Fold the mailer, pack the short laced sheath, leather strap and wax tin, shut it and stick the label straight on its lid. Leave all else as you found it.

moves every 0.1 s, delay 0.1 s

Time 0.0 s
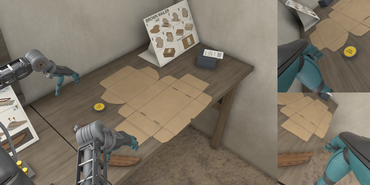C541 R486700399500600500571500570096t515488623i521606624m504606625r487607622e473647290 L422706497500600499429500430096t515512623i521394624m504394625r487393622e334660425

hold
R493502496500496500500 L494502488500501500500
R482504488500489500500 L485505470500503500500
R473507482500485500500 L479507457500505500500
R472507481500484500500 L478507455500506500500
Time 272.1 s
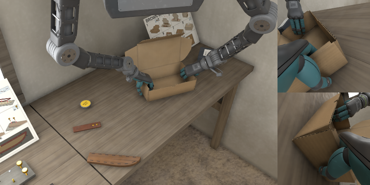C541 R573735557480583552405496469005t513537623i521556624m504557624r488558621e628619500 L514737526501600500405501470024t515473624i521434625m504434625r488433621e432639474

R498505505509501503500 Li501493502
R498505506510500504500t502516494r500498499
R498506505510500503500 Lm499499500
R499507505508499503500 Li500492502
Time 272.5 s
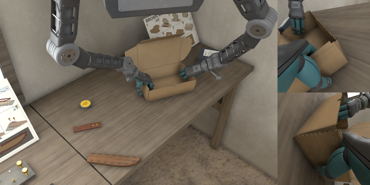C541 R573734558477577560405495470005t518536623i522556624m504557624r488558621e625621495 L514737526501600500405501470024t515473624i521434625m504433625r488433621e432639474

L498504499m500501500
R499507504506499502500
hold
hold
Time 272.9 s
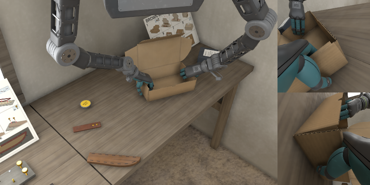C541 R573734558478575562405496470005t518536623i522556624m504557624r488558621e624622494 L514737526501600500405501470023t515473624i521435625m504434625r488433621e432639474

Li500491501
R499506504505499502500t499508498i499497499m500498500r500499500
R499505503504499502500t500501500i500499500m500499500r500499500 Li500490501
R499503503503499502500t500498500i500502500m500502500r500502500
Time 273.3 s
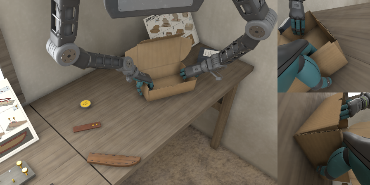C541 R573734558478576562405496470006t518536623i521556624m504557624r488558621e624622494 L514737526501600500405501470023t515473624i521434625m504434625r488433621e432639474

R500502503502499501500t500496500i501504500m500505500r500505500
R500500502501499501500t499491500i500512500m500512500r500511500 Li501492502m500499500
R501499501500500500500t498489500i500512501r500510500
R501495501496500498500t498493501
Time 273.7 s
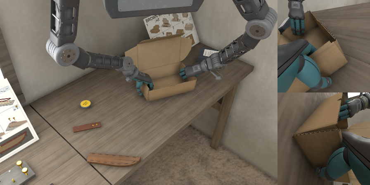C541 R572734558477576560405496469017t518531624i522561624m504563625r488564621e625621495 L514737526501600500405501470024t515473624i521433625m504434625r488433621e432639474

R501488500490499496500m500502501
R501483500485499495500t499500500 Li500494502m500501500
R501482499483500494500
R502486498487500495500
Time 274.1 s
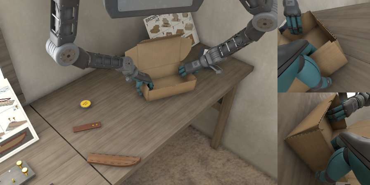C541 R572730558481585549405496469031t516524625i522569625m504570625r488570621e632614503 L514737526501600500405501470025t515473624i521433626m504433625r488433621e432639474

R503493499494500497500 Li500493501
R501499498 Li500493501
hold
Li500494501
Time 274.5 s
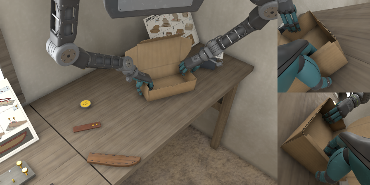C541 R573726557486591539405498470031t515524624i522570625m504570626r488570621e637608511 L514736526501600500405501470024t515473624i521433626m504434625r488433621e432639474

hold
R500497500498500500500t500494500i499506500m500506500r500506500 Lt500495500i500504500m500505500r500504500
R500478499491500497500i499507500m500507500 L499505499i500506500
R502459498483501494500r500505500 L499506499t500495500i500507500m500505500r500504500
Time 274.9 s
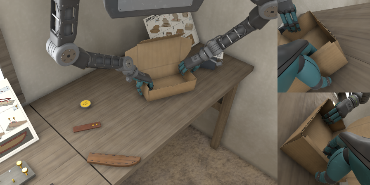C541 R573725556486592536405497470037t515521624i521573625m504573626r488574621e637608512 L514736526501600501405501470020t515470624i521434626m504437625r488436621e432639474

R515457497481507497500i500502500 Lt500496500i500508499m500505500r500504500
R525466495481515502500 L496507498t499500500i500508499m500505500r500504500
R530471498482520505500 Lt500500499i500508499m500505500r500504500
R531471509483522506500 Li500509499m500505500r500504500
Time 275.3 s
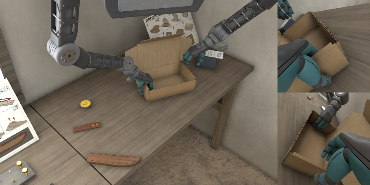C541 R581708554491599511401492486043t515518624i521576625m504577626r488577621e645590521 L515736526502600501405502470014t515470625i521439626m504443625r488441621e432639474

R529472516484523506500 Li499509499m500505500r500504500
R526472522484524506500 Li499507499m500500499r500507500
R522473527484523507500 Lt500490498i499508497m500501499r500507500
R518475532484523507500 Lt501482495i499513494m500502498
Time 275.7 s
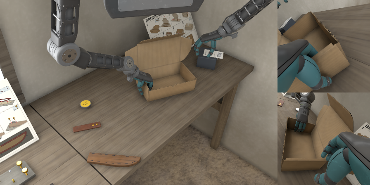C541 R593696561482598491404485523044t515518624i521576625m504577626r488577621e649578521 L515736526502600501405502470013t515472624i521441627m504447625r487447622e432639474

R512478534484523506500 Lt502476492i499516493m500505498
R507482534484523506500 Lr501503499
R501487533484523506500 Li499510496m501505498r501505498
R494494532484523506500
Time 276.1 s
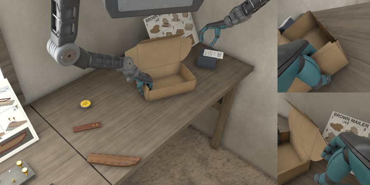C541 R597686575467592477420486558044t515518624i521576625m504577626r488577621e649575523 L514737526501600501405501470004t516467624i521447624m504448624r488449622e432639474

R485502528484523506500
R479508524485522505500
R484507514491515503500
R494502505497506501500
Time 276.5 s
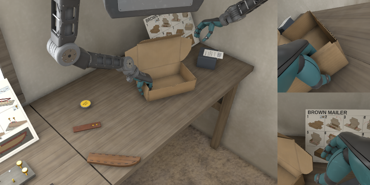C541 R590687586451582470444497583044t515518624i521576625m504577626r488577621e647583525 L514737526501600501405501470004t515467624i521447625m505448624r487449622e432639474

hold
hold
R500501500
hold
R494507496
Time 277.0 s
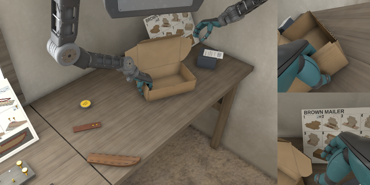C541 R589687587450581470446497584044t515518624i521576625m504577626r488577621e646584525 L514737526501600501405501470004t515467624i521447625m505448624r487449622e432639474

R483520488502500501500
R478528480503500501500
R484525477502501501500
R495516476503501501500
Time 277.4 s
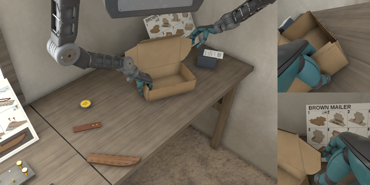C541 R583695581449581472446495584044t515518624i521576625m504577626r488577621e645589524 L514737526501600501405501470004t515467624i521447625m505448624r487449622e432639474

R503508473507500502500
R507505471508500503500 Li500509497
R506504470507500503500
R499502471i500498500
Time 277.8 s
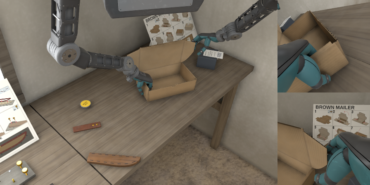C541 R584699570446582480447485583044t515518624i521578625m504577626r488577621e646591517 L514737526501600501405501470004t516467624i521448625m505448624r487449622e432639474

R491500474500499500500
R483498480496499499500
R476495486493500498500i501497500 Li499506497r501506497
R478494492493500497500
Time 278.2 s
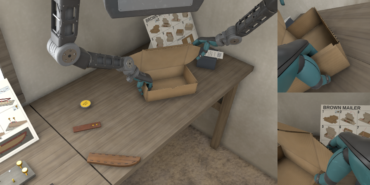C541 R579699560447582479446487583044t515518624i521578625m504577626r488577621e647589513 L514737526501600501404501471004t515468624i522449624m505448624r487448622e432639474

R489497497i501496500
R500499502
R508500509498500500500
R514500515
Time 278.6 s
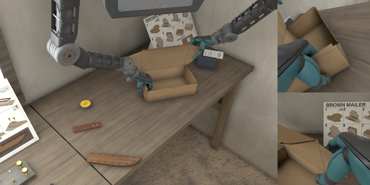C541 R576697559448582474446492584044t515518624i522576626m504577626r488577621e648587515 L514737526500600501404501471004t515467624i521449624m505448624r487448622e432639474

R517499517499500500500i499498499
R514500513499500499500
Ri499501500
R501500502
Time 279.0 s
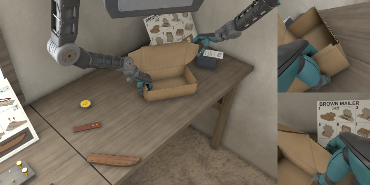C541 R582697566449582473446495584042t515518624i521574625m504577626r488577621e647586518 L514737526500600501404501471004t515468624i521449624m505448624r487448622e432639474

Ri500502500
Lt504480493i499505498r501508496
hold
hold
R499500500
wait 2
R499501499 L497504499t504483495i500504499m500504498r502506497
L497502499t501494498i500501499m500502499r501502499
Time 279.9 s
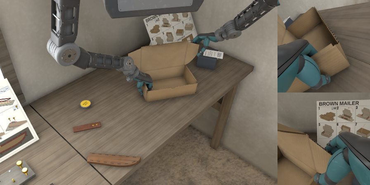C541 R582697566449582473446495584043t515518624i521576625m504577626r488577621e647586518 L514737526500600501404501471004t515468624i521449624m505448624r487448622e432639474

L497501499t500501500i500499500m500499500r500499500
L498500499t500503500i500497500m500497500r499497500
L498499499t500505500i500496500m500495500r499495500
R500500500 L499494499t500515500i500482500m500485500r498478499
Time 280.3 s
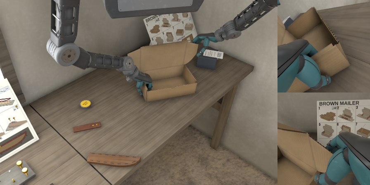C541 R582697566449582473446495584044t515518624i521576625m504577626r488577621e647586518 L514737526500600500404500470008t515470624i521447624m505446624r487446622e432639474

L501477496t500515500i500478500m500480500r501482499
L502459493t500508501i500483501m500483501r502489499
L502451490r502494500
L505453492t500498500i500500501m499498500r500497500
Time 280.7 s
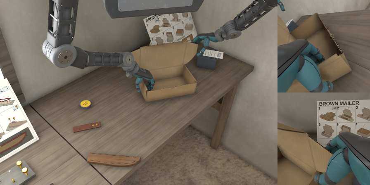C541 R582697566449582473446495584044t515518624i521576625m504577626r488577621e647586518 L514727524500600500405500470043t515484624i521426625m505426625r487427621e429638468

L522470501500498500500i500501500r500498500
L537490511500496500500m500501500
L538509513500497500500
L527523512500498500500
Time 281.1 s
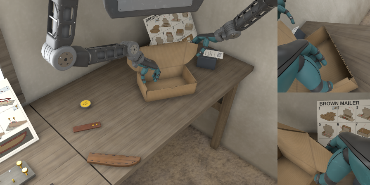C541 R581697565449582473446495584044t515518624i521576625m504577626r488577621e647586518 L523714524500600500406500467042t515482624i521425625m504424625r487424621e433638464

R500501499500500501500 L515536510
R504502497501501501500 L509541511
R512507492505504502500 L506533521
R519511487508507503500 L505520531
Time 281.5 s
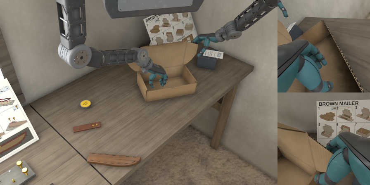C541 R582697565448582474447494584044t515518624i521576625m504577626r488577621e647587517 L531728529500600500406500466042t515482624i521425625m504425625r487424621e444641472

R519511488508506502500 L504514528
R513507492505504501500i500500501e499508483 L503513518
R505503496502502501500 L502512510
R501502496 L501511505
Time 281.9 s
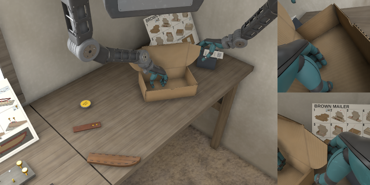C541 R589701561444582486454483587044t515518624i521577625m504577626r488577621e647590509 L533735540500600500406500466042t515482624i521425625m504425625r487424621e450641485

R497501491501500500500i500499500 L500507502
R495503481502500500500 Lt499497500
R492504476502500501500 Lt499493500i499501500m500501500
R490503477502500501500i501498499 Lt500485498i499505499m500503499
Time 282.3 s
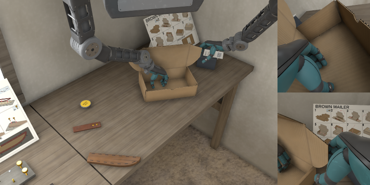C541 R589702557444582488455481587044t515518624i521578626m504577626r488577621e647590506 L534737541500600500406500466044t516485624i522427625m504425625r487424621e452641487

R486503479i501496499 Lt500478496i499509498m500505499
R480502480 Li499508499
R477500486499499500500i502495500 Lt498484498i500502500m500501500
R478498490498499500500 Lt498496500i500496501m500498501
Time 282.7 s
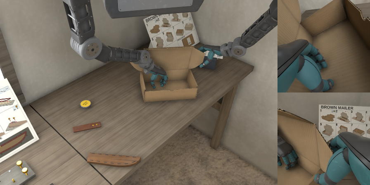C541 R583703549443582491456479587045t515518624i520578625m504577626r488577621e647591500 L534737541499600500406499466026t517474623i521435623m504430624r488424621e452641487

R483499494498499500500i502494500 Lt499505502i500492502m500496502
R493500496 L497505502500499500500t499508502i500491502m500495501
R507500504i502491500 Lt499509502
R517500511i502490499 Lt499510502i500491502
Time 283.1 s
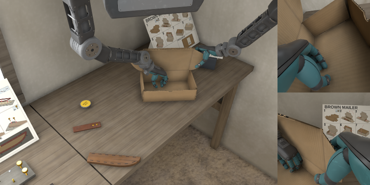C541 R578702548443582489456481588046t515518624i521580625m504577626r488577621e647592499 L534737541500600501406500466019t517467622i521436623m505431624r489426621e452641487

R524499517499499499500 Lt499511502
R523498518i500494499 Lm499497501
R514499512i499499500 Lt499511502
Ri499504501 Li501492502m500497501
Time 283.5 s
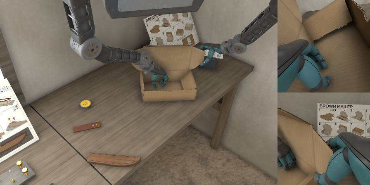C541 R587702553444582488455482587041t515518624i523571625m504577626r488577621e648590505 L534737541501600501406501466024t516470622i520434623m504428624r489426621e452641487

Ri499505501 Lt499509502
Ri499504500
R503499501
R523498503
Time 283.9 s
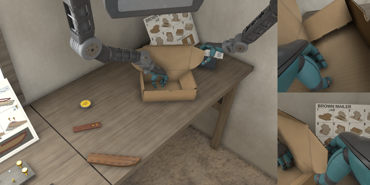C541 R588702554444582488455482587043t515518624i521575625m504577626r488577621e648589505 L534737541501600501406501466027t516472622i521433624m504427624r489426621e452641487

R542496503500499500500t500494500i500506500m500505500r500506500 Lt499508502
R540497487503493497500t500493500i500507500m500506499r500507500
R525500468505486494500r500505500
R512503456507482492500t500495500i500505500m500505500r500505500
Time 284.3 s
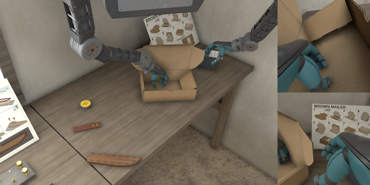C541 R601701553446583487451482585052t515514624i521580625m504581625r487581621e649585507 L534737541501600500406501466029t516473623i521432624m504426624r489426621e452641487

R503504456509479491500t500496500r500503500
R486507467510477490500
R470508481510476489500
R462509487510475489500
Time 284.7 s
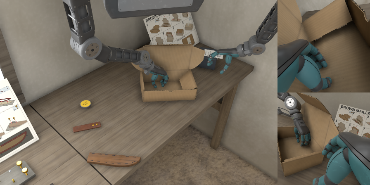C541 R603704535463591484425480563062t515508624i521585625m504585625r487586621e651580507 L534737541501600500406501466029t516473623i521432624m504426624r489426621e452641487

R462509489510475489500
R464510493509477490500
R467511497508479491500
R471511500508482492500
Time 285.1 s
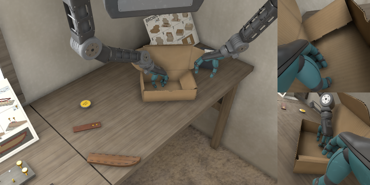C541 R587708530484598489405488529062t515508624i521585625m504585625r487586621e649583510 L534737541501600500406501466029t516473623i521432624m504426624r489426621e452641487

R476510502507485494500
R480509502505487495500e493513513
R482508502504488495500e492512514
R484507502504490495500e493510515
